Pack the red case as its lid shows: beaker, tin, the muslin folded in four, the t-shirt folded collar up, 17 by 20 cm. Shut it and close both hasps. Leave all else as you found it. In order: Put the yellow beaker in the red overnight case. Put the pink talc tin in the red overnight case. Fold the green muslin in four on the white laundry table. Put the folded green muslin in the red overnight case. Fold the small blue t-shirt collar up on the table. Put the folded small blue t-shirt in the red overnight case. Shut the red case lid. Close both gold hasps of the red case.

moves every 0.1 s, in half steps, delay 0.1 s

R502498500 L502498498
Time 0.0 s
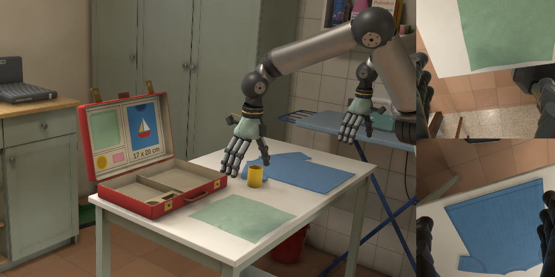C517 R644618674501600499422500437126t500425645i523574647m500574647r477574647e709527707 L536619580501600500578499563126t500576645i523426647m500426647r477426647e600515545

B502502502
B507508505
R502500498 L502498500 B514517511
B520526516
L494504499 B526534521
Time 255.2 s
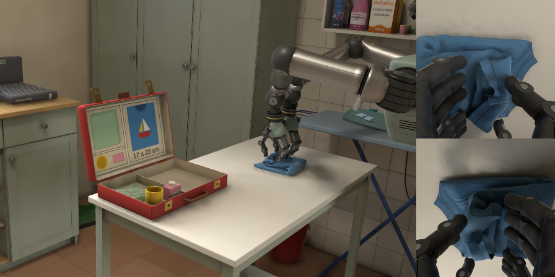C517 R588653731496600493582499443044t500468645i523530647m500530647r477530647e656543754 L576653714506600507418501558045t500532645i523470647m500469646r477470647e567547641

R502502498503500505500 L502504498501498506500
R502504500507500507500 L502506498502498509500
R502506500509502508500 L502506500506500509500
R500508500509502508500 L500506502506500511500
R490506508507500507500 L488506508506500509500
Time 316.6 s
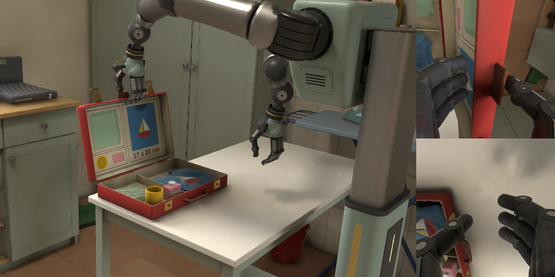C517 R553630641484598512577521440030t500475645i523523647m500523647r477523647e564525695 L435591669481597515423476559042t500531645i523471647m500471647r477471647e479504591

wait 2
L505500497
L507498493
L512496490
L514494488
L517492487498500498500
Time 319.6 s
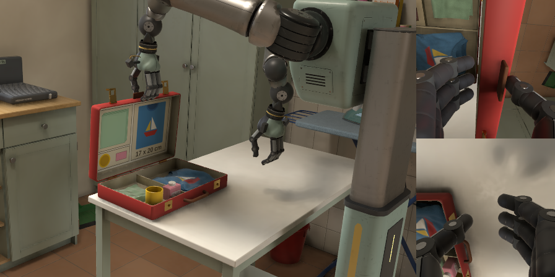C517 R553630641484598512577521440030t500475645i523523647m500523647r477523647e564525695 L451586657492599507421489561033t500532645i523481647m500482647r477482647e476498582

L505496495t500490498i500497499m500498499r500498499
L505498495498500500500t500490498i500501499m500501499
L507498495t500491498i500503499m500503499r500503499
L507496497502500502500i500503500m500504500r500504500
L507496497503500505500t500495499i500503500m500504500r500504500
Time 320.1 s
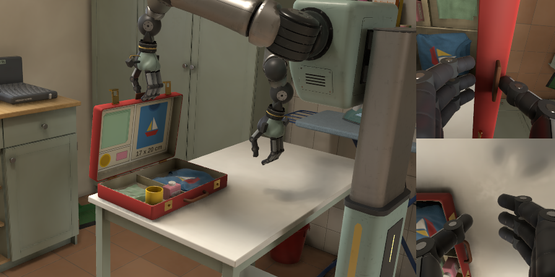C517 R553630641484598512577521440030t500475645i523523647m500523647r477523647e564525695 L452586657493600505421492561024t500522643i523480645m500481645r477481646e476497582

L507498495t500496499i500503500r500503500
L509498494504500503500t500496500i500503500m500503500r500503500
L509498494504500503500t500496500i500503500m500503500r500503500
L512498492503500505500t500496500i500503500
L514498490503500505500t500496499i500503500m500503500r500503500
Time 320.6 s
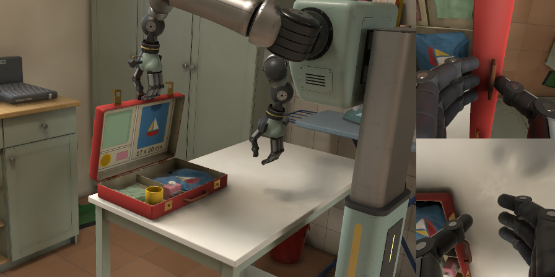C517 R553630641484598512577521440030t500475645i523523647m500523647r477523647e564525695 L453586656490599508422487561015t500518643i523484645m500486646r477485646e475497578

L517500487503500505500t500496499i500503500m500503500r500503500
L521502484505500507500t500496499i500503500m500503500r500503500
L526502480506500509500t500496499m500503499r500503499
L528502479508500510500i500503499r500503499
L528504479508500510500t500497500i500503500m500502500
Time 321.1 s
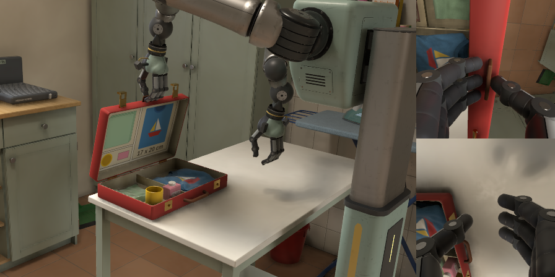C517 R553630641484598512577521440030t500475645i523523647m500523647r477523647e564525695 L458586652483598513423479560007t500514642i523488645m500490645r477489645e472497570

L528506479508500510500m500501500r500501500
L531508477508500510500t500498500
L533508478508500512500t500504502i500496501m500495501r500496501
L531510477508500512500t500505503i500496501r500496501e495502481
L528510479506500509500m500496501e495500481
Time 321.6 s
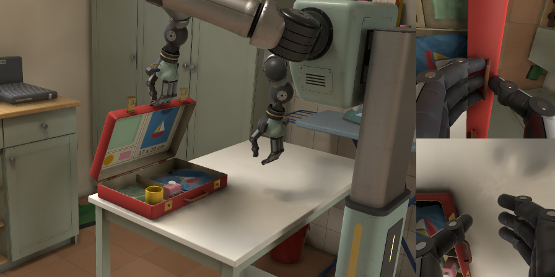C517 R553630640484598512577521440030t500475645i523523647m500523647r477523647e564525696 L465588646473594521426466558007t500513643i523489646m500489646r477489645e470497562

L526508482507500507500t500502502r500498501e498502489
L521508486505500507500
L516506489503500505500t500499500
L512504492502500502500
L507502495502500502500
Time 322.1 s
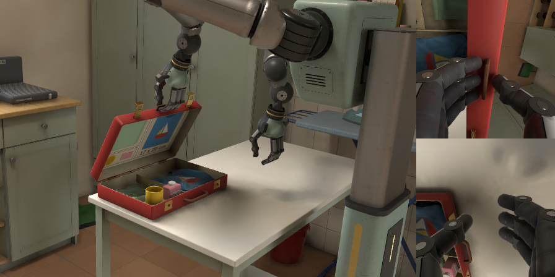C517 R553630640484598512577521440030t500475645i523523647m500523647r477523647e564525696 L470591642468591525428459556012t500516646i523486646m500486646r477486647e470498560

L504500499
hold
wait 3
L504498503
hold
hold
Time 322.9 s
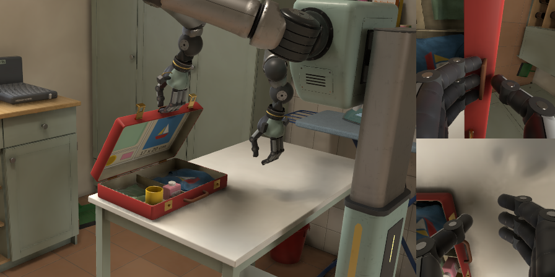C517 R553630640484598512577521440030t500475645i523523647m500523647r477523647e564525696 L470591642467591525428458556012t500516645i523486646m500486646r477486647e470498560

hold
L503498496t500503500i500497500m500497500r500497500
L505500495t500507500i500493500m500493500r500492500
L510504492t500510500i500490500m500490500r500490500
L516508489502500502500t500511500i500489500m500489500r500489500
L519512485r500493500
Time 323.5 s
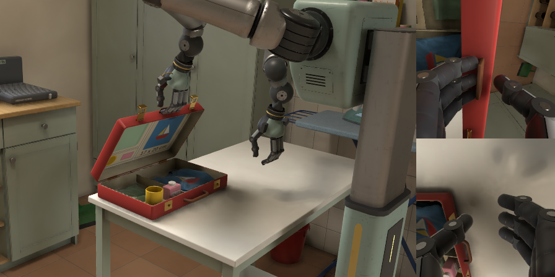C517 R553630640484598512577521440030t500475645i523523647m500523647r477523647e564525696 L471592641467591526428458556026t500522645i523479646m500479646r477479647e470499559

L521514484502500502500
L526518482502500502500
L528524479502500502500
L531528477502500502500
L531528477503500505500
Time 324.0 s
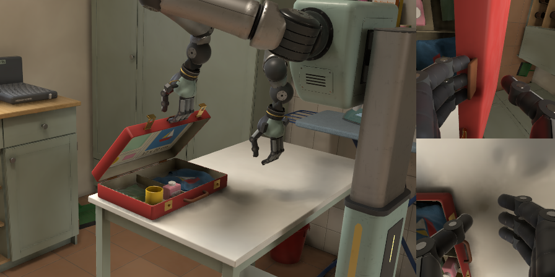C517 R553630640484598512577521440030t500475645i523523647m500523647r477523647e564525696 L477598636465590527429456555038t500528645i523473646m500473646r477473647e469502559

L531532477
L531536477502500502500
L531538477504500503500e499520516
L530538479503502505500
L528538481
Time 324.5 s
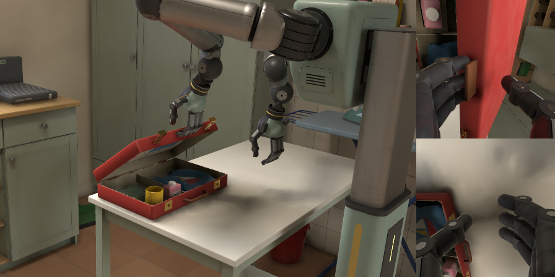C517 R553630640484598512577521440030t500475645i523523647m500523647r477523647e564525696 L485607630462588530431452554038t500528645i523473646m500472646r477473647e468507563

L528542481502500502500
L524540482
L519534485501500504500
L517530487i500501500
L516528489502500502500
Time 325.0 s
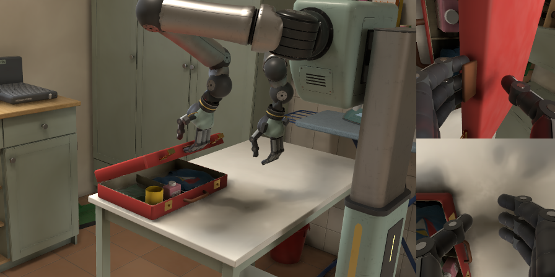C517 R553630640484598512577521440030t500475645i523523647m500523647r477523647e564525696 L491618626460586531432449553039t500528645i523472646m500472646r477473647e468516569

L512520492m500501500
L509512496502500502500
L507506497
hold
Li500502500
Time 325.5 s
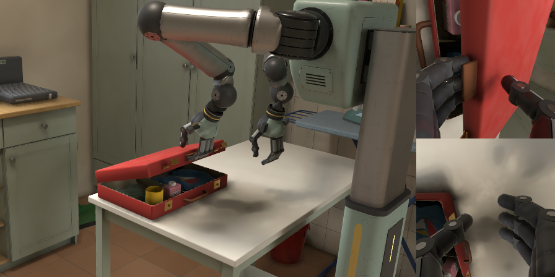C517 R553630640484598512577521440030t500475645i523523647m500523647r477523647e564525696 L493623624459585532433448553038t500529645i523472647m500472647r477473647e469519570

L502498500
hold
L504502499m500502500
L507508497
L509516496m500501500
L509520494502500502500
L510524492
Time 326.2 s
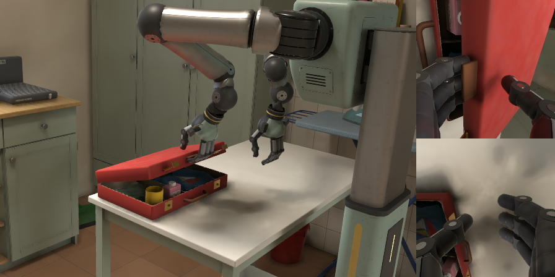C517 R553630640484598512577521440030t500475645i523523647m500523647r477523647e564525696 L494625624459585532433448552038t500529645i523473647m500473647r477473647e469522571

L509526494502500502500
L511530494502500502500
L512532492504500503500e501546486
L509532494e499546482
L509530494502500502500e501534492
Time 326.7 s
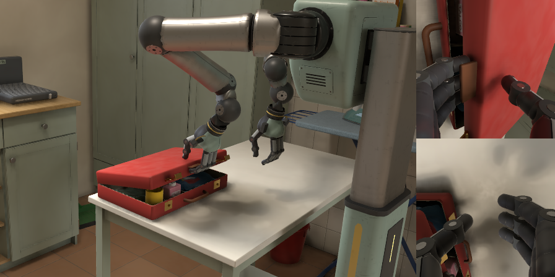C517 R553630641484598512577521440030t500475645i523523647m500523647r477523647e564525696 L496633622457584534434446551038t500529645i523473647m500473647r477473647e469530571

L507526495501500504500
L507522495
L507522497e500518492
L507518497502500500500e499518484
L505516497e499516482
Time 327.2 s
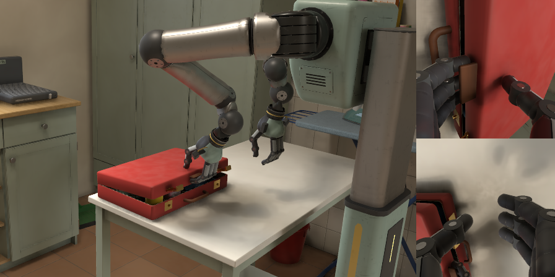C517 R553630641484598512577521440030t500475645i523523647m500523647r477523647e564525696 L497641621455583534435444551038t500529645i523473647m500473647r477473647e470539569

L504514499502502502500e499514486
L504510501
L504508499t500500499
L504506501i500501499
L504506501500500500500
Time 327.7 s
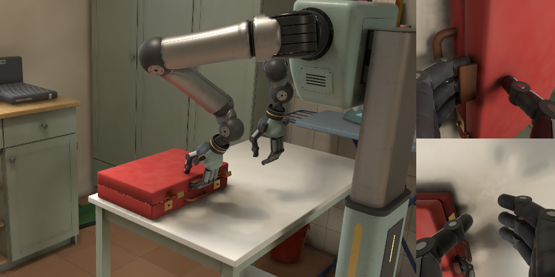C517 R553630640484598512577521440030t500475645i523523647m500523647r477523647e564525696 L497645621454582536436442550038t500529645i523473647m500473647r477473647e470541567

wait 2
Li500500501
Li500499501
Rt500498500i500502500m500502500r500502500 Lt500502501i500497501m500497500r500498500
R498498500t500495500i500505500m500505500r500505500 L507500497t500506501i500494500m500494500r500494500
R493498503t500491500i500509500m500508500r500509500 L512500492498500498500t500511501i500491500m500490500r500491500
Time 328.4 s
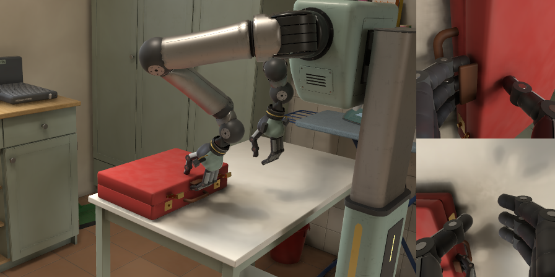C517 R553630640484598512577521440033t500474645i523525647m500525647r477525647e564525696 L498645621454581536436442550042t500531645i523471647m500471647r477471647e470542567

R487500504t500489500i500511500m500511500r500511500 L516498489t500515500i500489500m500489500r500489500
R481500505t500488500i500512500m500512500r500512500 L518494489497500495500t500518499i500488500m500488500r500488500
R477498506t500487500i500512500m500512500r500512500 L514488490493500493500t500514499i500487500m500488500r500488500
R472498507t500487500i500512500m500512500r500512500 L507484493493500493500t500511500i500487500m500488500r500488500
R470498507t500487500i500512500m500512500r500512500 L501480496493500493500t500509500i500488500m500488500r500488500
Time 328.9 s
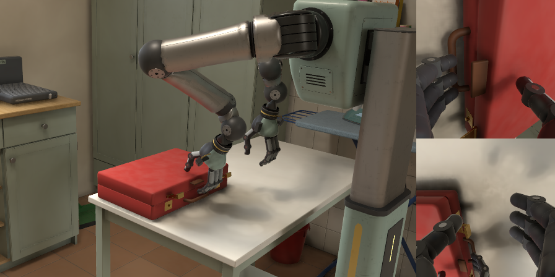C517 R547630642484598512577520440064t500459645i523541647m500541647r477541647e565524697 L501644618459585533433447552077t500550645i523454647m500455647r477455647e470542565

R470498507t500487500i500512500m500512500r500512500 L496476497492500490500t500510501i500488500m500488500r500488500
R470498507t500487500i500512500m500512500r500512500 L494474499492500490500t500511500i500488500m500488500r500488500
R470498507t500486500i500512500m500512500r500512500 L493478497492500490500t500511500i500490500m500489500r500489500
R470498507t500486500i500512500m500512500r500512500 L487482494492500490500i500493499
R470498507 L481482490494498491500r500496499
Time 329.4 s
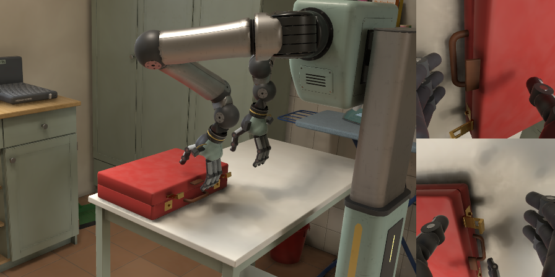C517 R538630644484598512577520440100t500440645i523559647m500558647r477559647e565523697 L498638617467591526429458556107t500563645i523439647m500438647r477438647e468535560

R470500507i500504499 L478484488493500493500
R470500507 L474488485493500493500t500501500
R470498507t500500499 L472490485495500493500
R470498507 L472492485495500493500
R470498507e493490495 L472492485495500495500
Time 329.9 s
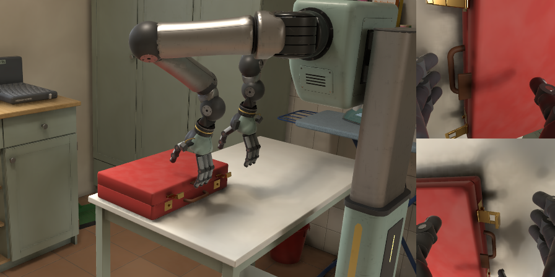C517 R529630645484598512577520440109t500436645i523562646m500563647r477563647e565523696 L491636613473594521426466558110t500565645i523437646m500437647r477437646e466530549

R470498507e491492492 L473494483495500495500
R470500507 L473496483497500495500e501490464
R470502507 L473496483497500495500
R470504507502500502500 L473498483495500495500
R475512505 L473502481495500495500
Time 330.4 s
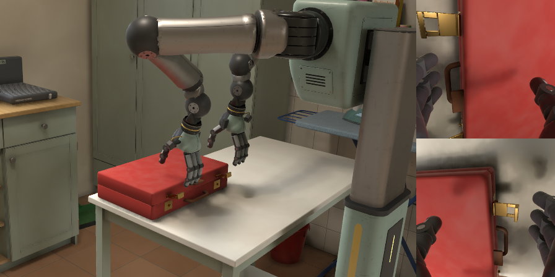C517 R520631647484598513577521440109t500436645i523562646m500563647r477563647e562522693 L483635608478596517424472559110t500565645i523437646m500437647r477437646e466527540

R473510505 L473498483497500495500
R473510505 L473500481497500495500
R475512505 L473502481497500495500
R475512505 L475502483497500495500
R479512506 L478502486
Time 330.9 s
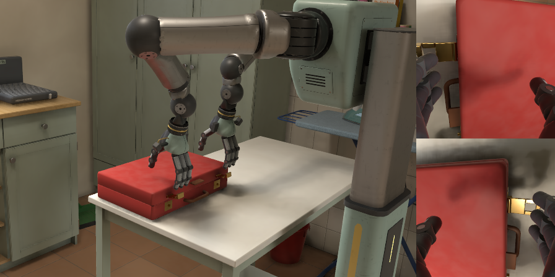C517 R512635648484598513577521440109t500436645i523562646m500563647r477563647e560525691 L475636603483597514423477560110t500565645i523437646m500437647r477437646e468526532

R483510505 L482502488498500498500
R487506502 L488502490
R492504500 L491500492498498500500
hold
hold
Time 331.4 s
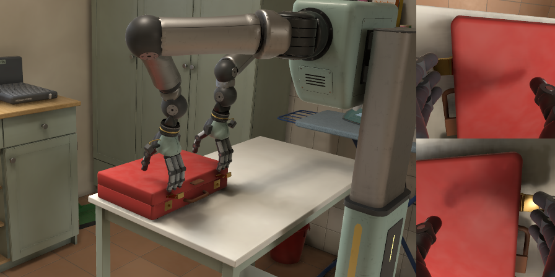C517 R509637649484598513577521440109t500436645i523562646m500563647r477563647e559526689 L471637601484598513423479560110t500565645i523437646m500437647r477437646e468526529

hold
R502500500 L504502501
R502502500 L504504501
R504506501 L502506498
R504510501 L502508500
R504512501 L504512501
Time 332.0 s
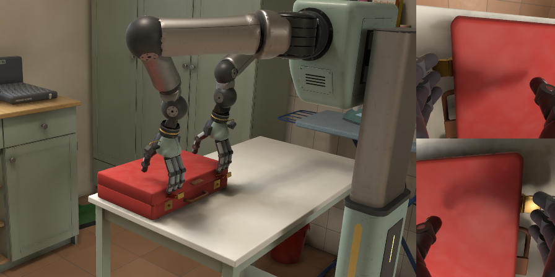C517 R509639649484598513577521440109t500436645i523562646m500563647r477563647e559528689 L471639601484598513423479560110t500565645i523437646m500437647r477437646e468527530

R504514499 L506514501502502502500
R506516499502500502500 L504514501e500504510
R506514499503500505500 L504512499502500502500
R507510497503500505500 L506508499503498505500
R509506496503500505500 L509508496503500505500
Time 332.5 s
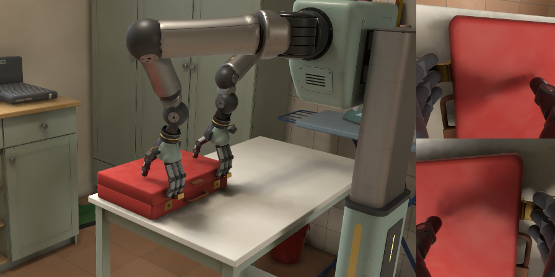C517 R510642648481597514577523440109t500436645i523562646m500563647r477563647e559530688 L472642601482597514423477560110t500565645i523437646m500437647r477437646e468528531

R509506496503500505500 L509506496505500505500
R507504495503500505500 L507504495505500505500m500500499
R507504497505500505500 L507504497503500505500
R506504499505500505500 L505504497503500505500
R504506499503500505500 L504504499503500505500
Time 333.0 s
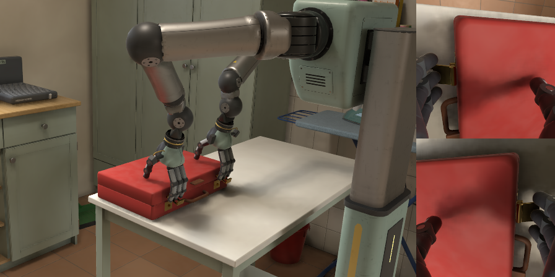C517 R511644648477596518575529441109t500436645i523562646m500563647r477563647e558532687 L473644600478596518424471559110t500565645i523437646m500437646r477437646e469530528

R502506498503500505500 L504504499503500505500
R504504499503500505500 L504504501503500505500
R504504501503500505500 L502504498505500505500e506514487
R502504500503500505500m500500499 L502504500505500507500m500499501e507520485
R500504502505500505500 L500504500
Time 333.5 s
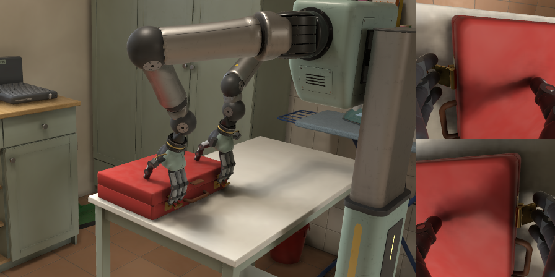C517 R511646648474594520574533442109t500436645i523562646m500563647r477563647e558533686 L473646600474594521425467558110t500565645i523437646m500437646r477437646e469532527

R499504504505500505500 L499504504503500505500m500500501
R499506504503500505500 L497506504505500505500
R497506506503500505500 L497504504503500505500
R497504506 L497504506501500504500m500501500
R497502506502500502500 L497504506502500502500t500500499
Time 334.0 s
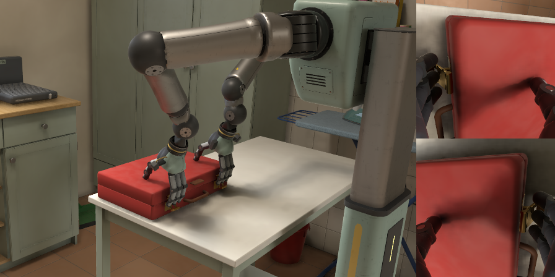C517 R510647648470592524573538443110t500436645i523562646m500563646r477563647e557534685 L472647601469592523427461557111t500565645i523437646m500436647r477437646e470535525

R497500504502500502500m500500501 L497502504m500502500
R500500502t500499501 L498502502
Lm500500499
hold
L502500500500500500500t500500501m500499500
hold
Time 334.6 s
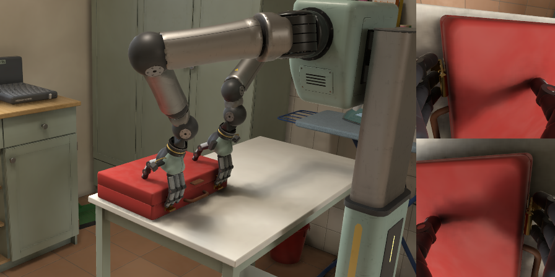C517 R509647649469592524573539444111t500435645i523562646m500563647r477563647e557535685 L471647601469592524427460556110t500565644i523437646m500437646r477437646e470535525

Lt500499501
hold
Rt500501500
R500500502
L500500502
R500500502
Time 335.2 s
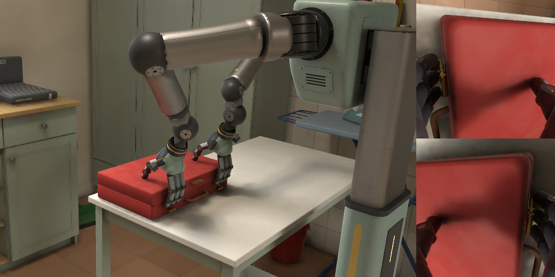C517 R509647649469592524573539444111t500435645i523562646m500564647r477563647e557535685 L471647601468592525428460556111t500565645i523437646m500437647r477437646e470535525

R500500502498500500500m500499500
Rt500500499
Rm500498500
hold
hold
R507494497t500496500i500504500m500501500r500504499 L506494499t500502501i500497500m500497500r500497500
